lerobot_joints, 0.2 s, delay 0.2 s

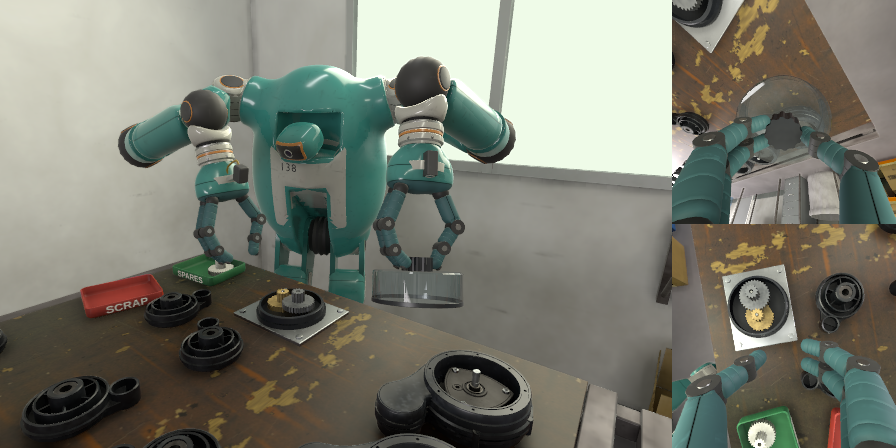R joints 70 33 -46 89 -114 87 -84, 528 -29 106, 18 26 -95, 81 -58 -1, 38, tips 0 -28 146, 12 27 146, -12 27 146. L joints 67 47 -36 80 -125 93 143, 619 259 146, 35 2 -94, -30 95 -9, 29, tips 0 24 145, 12 -23 146, -12 -22 146. Torso joints 482. Base. Camera 1113 226 325, -95 -15 -27, -15 99 1
{"right_j1.pos": 69.6, "right_j2.pos": 32.6, "right_j3.pos": -46.4, "right_j4.pos": 89.1, "right_j5.pos": -114.3, "right_j6.pos": 87.5, "right_j7.pos": -84.2, "right_grip.pos": 30, "right_thumb_x.pos": 0.0, "right_thumb_y.pos": -28.2, "right_thumb_z.pos": 145.6, "right_index_x.pos": 11.5, "right_index_y.pos": 26.5, "right_index_z.pos": 146.2, "right_middle_x.pos": -11.5, "right_middle_y.pos": 26.5, "right_middle_z.pos": 146.3, "left_j1.pos": 67.0, "left_j2.pos": 46.7, "left_j3.pos": -35.6, "left_j4.pos": 80.4, "left_j5.pos": -124.7, "left_j6.pos": 92.7, "left_j7.pos": 142.9, "left_grip.pos": 23, "left_thumb_x.pos": 0.0, "left_thumb_y.pos": 24.2, "left_thumb_z.pos": 145.0, "left_index_x.pos": 11.5, "left_index_y.pos": -22.9, "left_index_z.pos": 146.2, "left_middle_x.pos": -11.5, "left_middle_y.pos": -21.6, "left_middle_z.pos": 146.0, "t1.pos": 481.9, "forward.pos": 0.0, "left.pos": 0.0, "turn_left.pos": 0.0}

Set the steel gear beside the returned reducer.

{"right_j1.pos": 74.9, "right_j2.pos": 20.9, "right_j3.pos": -50.0, "right_j4.pos": 73.9, "right_j5.pos": -116.5, "right_j6.pos": 83.0, "right_j7.pos": -90.2, "right_grip.pos": 30, "right_thumb_x.pos": 0.0, "right_thumb_y.pos": -28.4, "right_thumb_z.pos": 145.1, "right_index_x.pos": 11.5, "right_index_y.pos": 27.3, "right_index_z.pos": 146.1, "right_middle_x.pos": -11.5, "right_middle_y.pos": 27.3, "right_middle_z.pos": 146.1, "left_j1.pos": 67.0, "left_j2.pos": 46.6, "left_j3.pos": -35.7, "left_j4.pos": 80.6, "left_j5.pos": -124.8, "left_j6.pos": 92.7, "left_j7.pos": 143.0, "left_grip.pos": 12, "left_thumb_x.pos": 0.0, "left_thumb_y.pos": -2.8, "left_thumb_z.pos": 133.8, "left_index_x.pos": 11.5, "left_index_y.pos": -2.7, "left_index_z.pos": 138.4, "left_middle_x.pos": -11.5, "left_middle_y.pos": -1.7, "left_middle_z.pos": 138.5, "t1.pos": 482.0, "forward.pos": 0.0, "left.pos": 0.0, "turn_left.pos": 0.0}
